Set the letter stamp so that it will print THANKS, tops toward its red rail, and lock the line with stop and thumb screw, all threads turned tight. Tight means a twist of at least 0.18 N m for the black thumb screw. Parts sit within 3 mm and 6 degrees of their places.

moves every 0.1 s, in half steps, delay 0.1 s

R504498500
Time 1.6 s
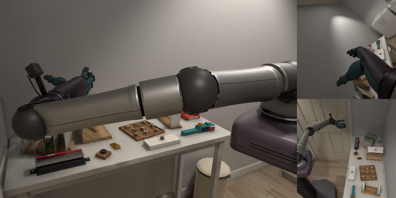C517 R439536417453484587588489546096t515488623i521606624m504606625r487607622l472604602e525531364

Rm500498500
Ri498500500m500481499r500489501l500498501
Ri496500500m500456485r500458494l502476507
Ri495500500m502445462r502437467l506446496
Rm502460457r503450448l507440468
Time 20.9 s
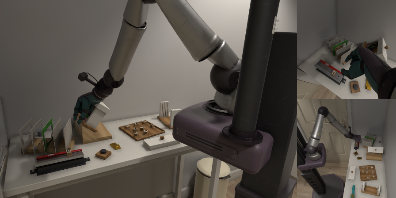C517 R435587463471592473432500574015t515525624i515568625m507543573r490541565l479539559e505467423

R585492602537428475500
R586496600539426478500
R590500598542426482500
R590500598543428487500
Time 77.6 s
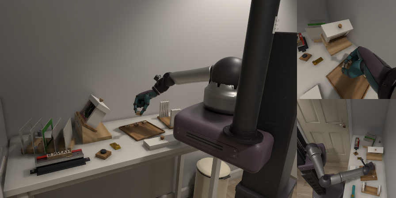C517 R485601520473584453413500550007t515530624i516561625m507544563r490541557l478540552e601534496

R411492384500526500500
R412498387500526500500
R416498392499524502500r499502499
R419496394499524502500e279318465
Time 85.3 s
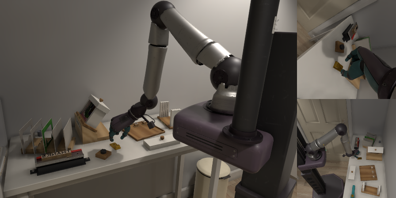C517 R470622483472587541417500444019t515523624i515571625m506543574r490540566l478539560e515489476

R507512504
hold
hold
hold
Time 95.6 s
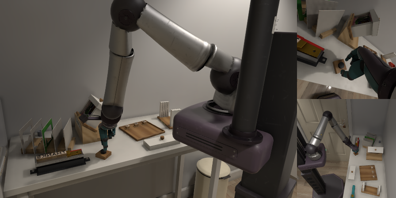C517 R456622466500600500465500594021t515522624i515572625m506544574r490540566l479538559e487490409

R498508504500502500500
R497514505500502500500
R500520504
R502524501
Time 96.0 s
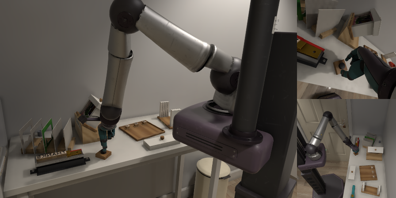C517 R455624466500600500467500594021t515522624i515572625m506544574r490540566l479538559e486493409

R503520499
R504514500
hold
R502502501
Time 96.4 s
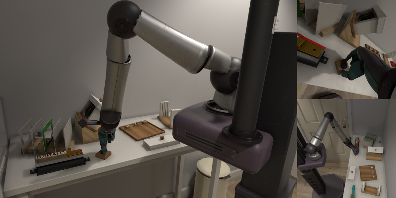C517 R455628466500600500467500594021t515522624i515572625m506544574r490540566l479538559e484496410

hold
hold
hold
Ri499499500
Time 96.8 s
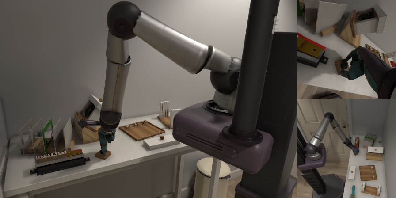C517 R455628467500600500467500594021t515522624i515572625m506544574r490540566l479538559e484496410

hold
Rt500504500i500495500
hold
Rt500504500i500494500
Rt500504500i500494500
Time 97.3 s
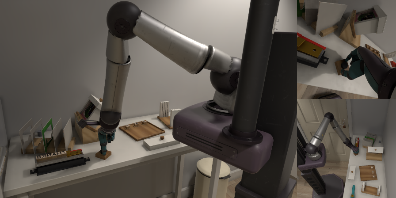C517 R455628467500600500467500594016t515525624i515569626m506544574r490540566l479538559e484496410

Ri500494500
Rt500503500i501493499
Rt500499500i501493499
Rt500504499i501494498r500500499
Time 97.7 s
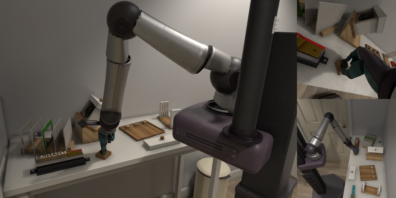C517 R455628467500600500467500594012t515527624i515565626m506544574r490540566l479539559e484496410

Rt501510497i502490497m500500497r500500497l500501498
Rt502516496i502487496l501500497
Rm500500497r500500497l501501497
R503490499m500500497r500500497l501501497
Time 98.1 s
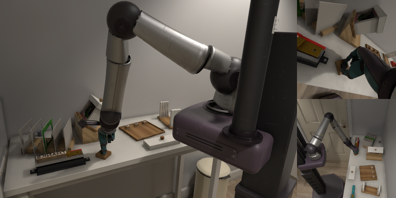C517 R455628466500600500467500594010t515528624i516563625m506544571r490540563l479539557e484496410

R504478500m500500497r500500497
R504452500i502486496m500500497r500500497l500500498
R502432501500498500500m500500497r500501497l500500498e529446489
R498426499500484500500e535440494
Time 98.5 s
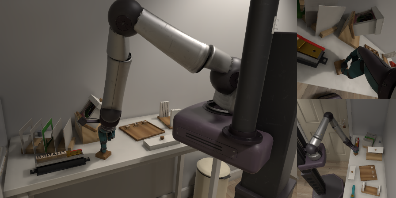C517 R455622466500600500467500594010t515528624i516563626m507544568r490540560l479540554e487490408

R496436495500466500500m500500497r500501498l500501498e539434533
R494456494500450500500e541436596
R488476493500440500500m500500497r500501498e543446638
R484488491499432502500e544464648
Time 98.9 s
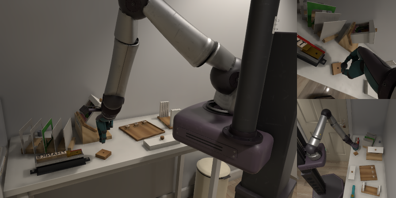C517 R454612466501600500447500585010t515528624i516563626m507544565r490541558l478541552e494478422

R479492488499422502500m500501498r500501499l500501499e551480652
R476494485497410501500e560494661
R475496484497400501500e573510673
R475498484497392501500r499501499
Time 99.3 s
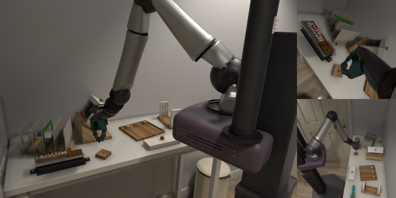C517 R450611463501600500412501548011t515528624i516563626m507545562r490542556l478542551e504476449

R476500482498390504500
R475500484498388504500
R475498488498388504500
R473494494499390502500e614684661
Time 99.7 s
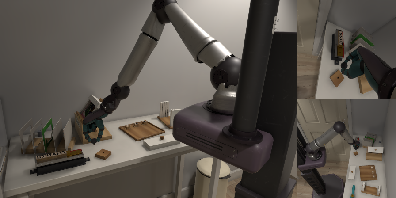C517 R445612459501600500402501480011t516528624i516563626m507545562r490543556l478542551e524492484

R472492496498390504500e571688608
R473494492498390503500e514666553
R474498485497390501500e468634512
R475500484497390501500
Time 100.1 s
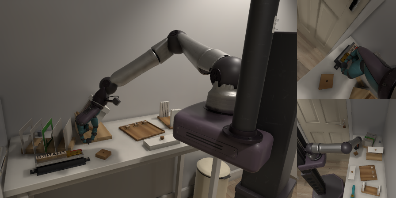C517 R439611458500600501437501422011t516528624i516563626m507545562r490543556l478542551e530521497

R474500481498388499500
R474500481498388499500
R477500480500394500500
R480502482500404500500
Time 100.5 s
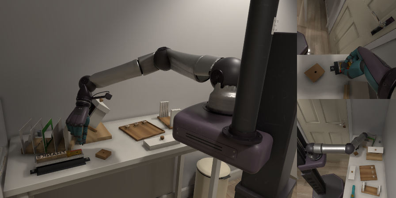C517 R434611455500600500502500400011t516528624i516563626m507545562r490543556l478542551e511533487

R485508485501426498500
R491518491501452498500
R497522496501474498500
R502520501
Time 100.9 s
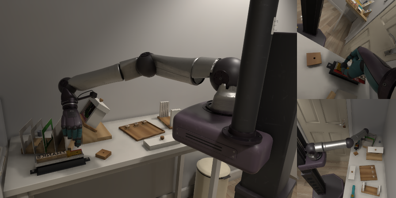C517 R431614453500600499544499410011t516528624i516563626m507545562r490543556l478542551e499536477

R503514499
hold
hold
hold
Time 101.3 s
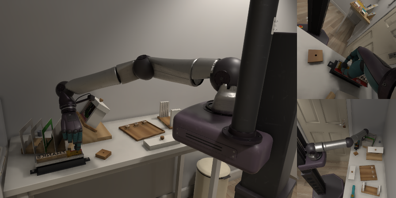C517 R431616453500600500546499411011t516528624i516563626m507545562r490543556l478542551e498538475

hold
R501498498
R499500497501500503500
R500500496
R501502498
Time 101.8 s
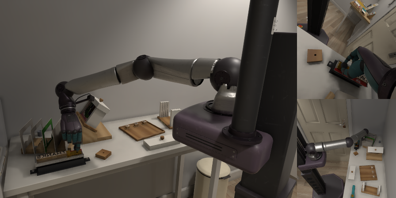C517 R431616453500600500546500411011t516528624i516563626m507545562r490543556l478542551e498537475

R503502499
R503504499
R503506499
R503506499
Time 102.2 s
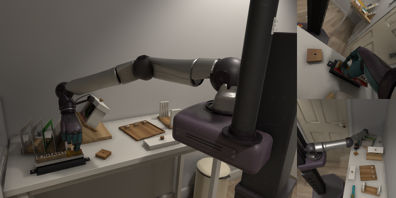C517 R430618452500600500546500411011t516528624i516563626m507545562r490543556l478542551e498538475

hold
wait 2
R503500499
R503502499
R504504500
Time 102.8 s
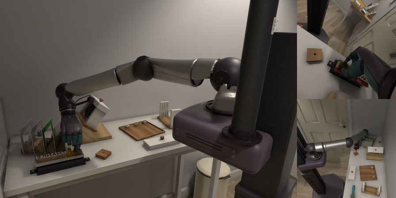C517 R430618452499600500546500411011t516528624i516563626m507545562r490543556l478542551e498538475

R504502502500504500500
R502500501500526500500
R502498501500552500500e543500542
R502498501500586500500
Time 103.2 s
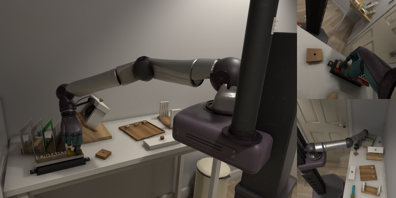C517 R430619452500600500538500408011t516528624i516563626m507545562r490543556l478542551e501538478

R502498501499612502500
R502498501499626502500
R502498501499630502500
R500498500499630502500e565418536
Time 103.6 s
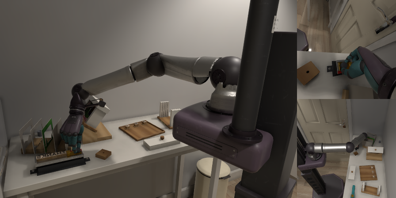C517 R430619453500600501461501408011t516528624i516563626m507545562r490543556l478542551e517531492

R501500498499628502500
R502500496499616502500
R504502497499602502500
R504502497499594502500t504514496i502488496
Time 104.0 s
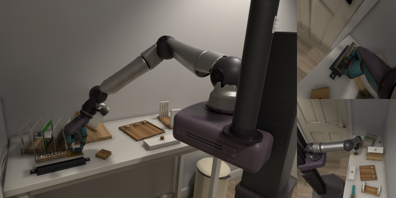C517 R430619453501600500409501459011t514528624i516563625m507545562r490543556l478542551e515506485

R503500499499592502500e378372302
R502498501502594501500
R501498503502594501500
R501498503503592499500
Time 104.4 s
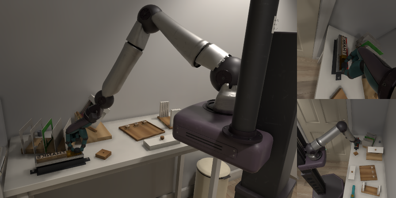C517 R431619453500600499400500509010t514529624i516564625m507545562r490543556l478542551e495487449

R501500503503588499500
R502500501503584499500
R503500499503582499500
R501500498503580499500
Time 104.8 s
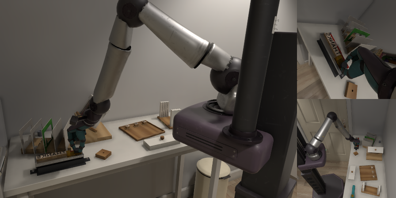C517 R431619454500600499420500560010t518529624i516563625m507545562r490543556l478542551e487491411

R498498495503578499500e509646249
R497498494500586500500
R497498494502602501500
R497498494502616501500
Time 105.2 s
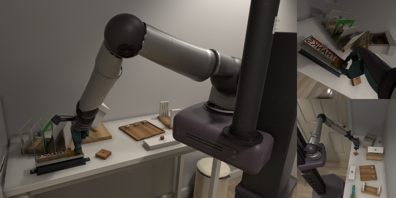C517 R431619454499600498470501595011t517527624i516562625m507545562r490543556l478542551e489518372

R499498493503624499500
R501498494501628498500
R503500495499630497500
R503500495499632497500e448536615
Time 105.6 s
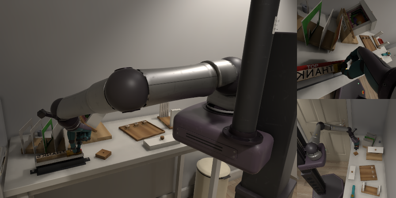C517 R431619454498600500548501588011t515528624i516563625m507545562r490543556l478542551e486537376

R503500495497632496500
R503500495497632496500
R503500495496632498500
R503498495496620498500e480510640
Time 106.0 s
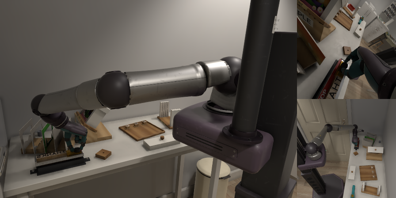C517 R431619453499600502597501523011t515528624i516563625m507545562r490543556l478542551e478540401

R503498495496600500500
R503498495496568500500
R503498495496536500500
hold
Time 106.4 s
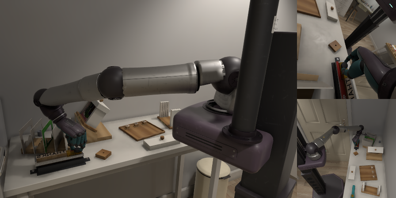C517 R431619453499600501597501475011t515528624i516563625m507545562r490543556l478542551e476540416

hold
hold
Rt503511497i500491497
Rt501504499i500497499
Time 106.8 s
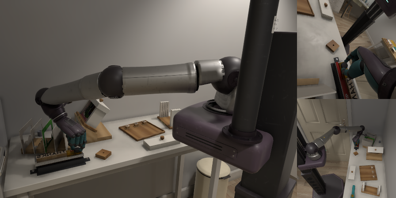C517 R431619453499600501596501473011t515528624i515563625m507545562r490543556l478542551e476540416

Rt500499500i500501500
Rt500497500i501503500
Rt500495500i501504500
R504498497500500500500
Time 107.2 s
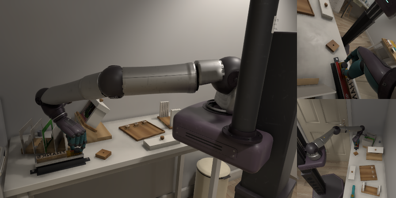C517 R431619453499600500596501474014t515526624i516566625m507545562r490543556l478542551e476540416

Rt500499500i500503500m500499503r500499502l500499501
Ri499502500m500499506r501497503l500500503
Rt500500501r500498506l500499504
R503494499m500500506r500499504l501497504
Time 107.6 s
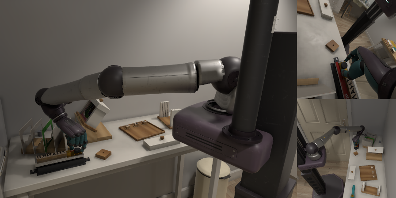C517 R431619453499600500596501473018t515524624i515570625m507544567r490540559l478541554e476540416

R503488499500496500500m500500506r500500503l501498505
R504484500500476500500m500500502r500500502
R504484500500448500500m499500502r500500502
R504490500500416500500m499500502r500500502l500500502e508502415
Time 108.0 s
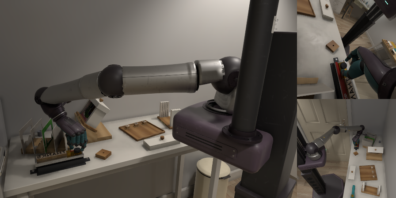C517 R431617453499600500599501487018t515523625i515570625m506544572r490540563l478539558e476539412

R502494501502392501500r500500502e517504382
R502496501503378499500r500500502
R502496501503372499500m500500501
R502496501503372499500e547490366
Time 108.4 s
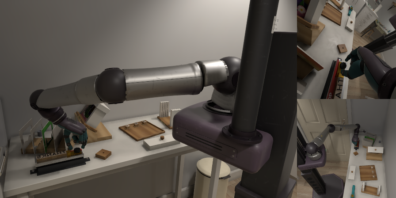C517 R431617453499600499588501547018t515523625i515570625m506543574r490540565l478539560e481538389

R502496501503372499500
R502496501502372501500e555472393
R504498502502372501500
R504498502504380502500
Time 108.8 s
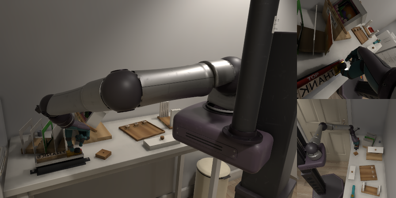C517 R430617453500600498527502596018t515523625i515570625m506543574r490540566l478539560e490532370

R504498502504388502500
R502498501504398502500
R504500502502412501500
R504500500502422501500
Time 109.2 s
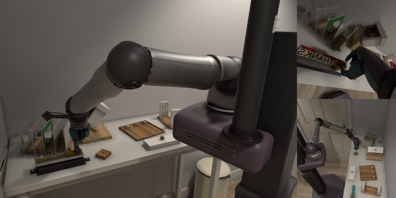C517 R431617453500600499453501588018t515523625i515570625m506543574r490540566l478539560e489509378

R504498500502424501500
R501494498501424503500e507386735
R496490498501422503500
R496492495499420502500
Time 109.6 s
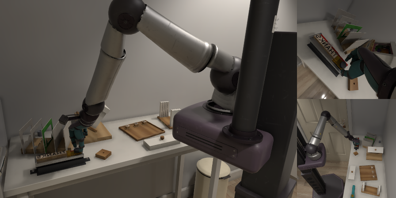C517 R431617454501600500421500562018t515523625i515570625m506543574r490540566l478539560e488487417

R497494496499416502500
R501498498497412501500
R503498499497408501500
R504500500497406501500
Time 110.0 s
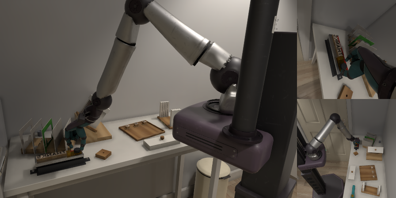C517 R430617452501600501401501512018t515523625i515570625m506543574r490540566l478539560e498487454

R504498502497406501500e621616720
R502498505499400502500
R502496505499388502500
R504498509498380499500e554680585
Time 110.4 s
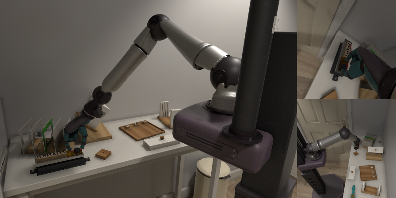C517 R430616452500600502417501444018t515523625i515570625m506543574r490540566l478539560e518510489

R508500507498374499500e500642525
R509506500496372498500
R509510496496372498500
R509514496497382496500
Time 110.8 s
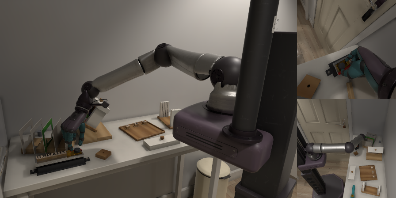C517 R430616453498600501472501404018t515523625i515570625m506543574r490540566l478539560e514531489

R509516496500402496500
R507516495500432496500
R508510498500464496500
hold
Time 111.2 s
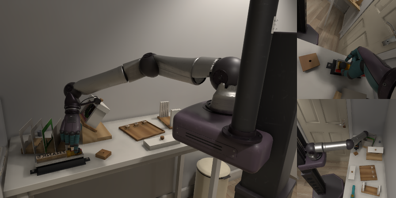C517 R430619453499600500529500404018t515523625i515570625m506543574r490540566l478539560e502537479

hold
R504500497500500500500
hold
hold
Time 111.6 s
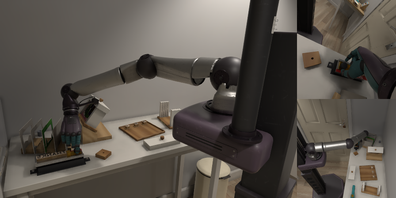C517 R431619452500600500530500405018t515523625i515570625m506543574r490540566l478539560e501537479

Rt500507500i500495500
hold
Rt500504500i500495500
Rt500500499i500495500
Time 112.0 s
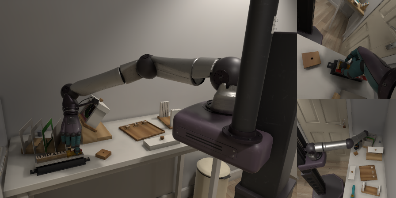C517 R431619453500600500530500405013t515527625i515566625m506543574r490540566l478539560e502537479

R503498499i500495500
Ri500497500
Rt501508498i501495498m500500499l501500499
Rt501514497i501491497m500500497r500500498l501500497
Rt502518496i502487496r500500497
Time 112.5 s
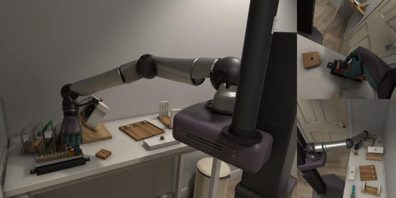C517 R431619452500600500530500405011t515527624i516563625m506543574r490540566l479539559e501537479

Ri502486496m500500497r500500497l501500497
R503498499500512500500t501515496m500500497r500500497l501500497
R503498499500536500500m500500497r500500497
R502498501500568500500m500500497r500500497l500500498e555486549
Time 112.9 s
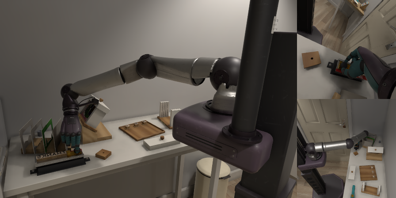C517 R430619453500600500526500403010t515529624i516563625m506544570r490540562l479539555e503536481

R502498501500598500500t502515496m500500497r500501497l500500498
R502498501499616502500t503510498i501491497m500500497l500501498
R502498501499624502500t503512497i501489496m500500497r500501498l500501498e581440552
R502498501499626502500t503514496i501488496m500500497r500501498
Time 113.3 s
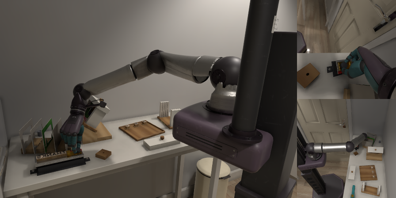C517 R430619453500600501456501410010t514528624i516563625m506544565r490541558l479540553e517529492

R501500498499628502500t503515496i502486496m500501498l500501499
R502500496499622502500m500501498r499501499l500501499
R502500496499612502500i502487496r499501499
R503500499499602502500r500501499l500501499
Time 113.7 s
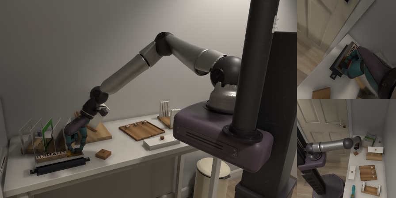C517 R430619453501600500409501458010t513528624i516563625m506545563r490542557l478541551e512502482

R502500501502600501500
R501500503502598501500e391432271
R501498503504596500500t506514497r499501500e411466273
R501498503504590500500
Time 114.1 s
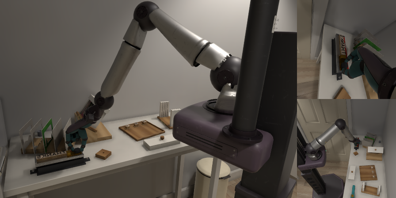C517 R431620453500600498402500520010t513529624i515564625m506545563r490542556l478542551e493487444

R502498501503582499500
R502500501503578499500
R502502501503574499500
R497500496503568499500e497626240
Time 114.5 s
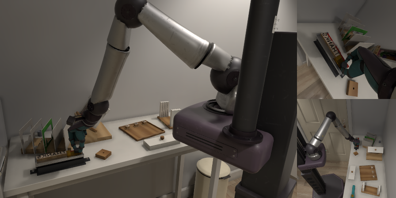C517 R431620454500600499430501571010t518529625i516563625m506545563r489543556l478542551e486492405

R496498495502566501500t499515496
R496498495502570501500
R496498495502582501500
R497498494503594499500
